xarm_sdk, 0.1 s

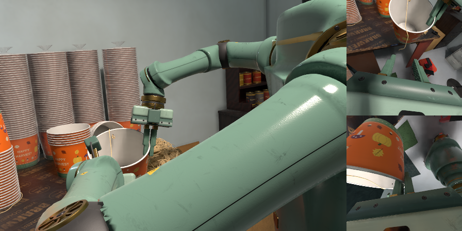R 464 -232 197, 10 32 -94, -91 -35 -21, 5. L 495 -35 166, 23 -84 -49, -97 -26 0, 46. Camera 230 590 467, 18 -96 -20, -98 -18 -6
right.set_servo_cartesian([464.0, -231.6, 197.1, -167.2, 14.6, -65.4])
right.set_gripper_position(35)
left.set_servo_cartesian([494.5, -34.9, 166.5, -179.5, -60.8, -75.6])
left.set_gripper_position(354)

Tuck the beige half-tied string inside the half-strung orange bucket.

right.set_servo_cartesian([464.0, -231.6, 197.3, -167.1, 14.6, -65.4])
right.set_gripper_position(3)
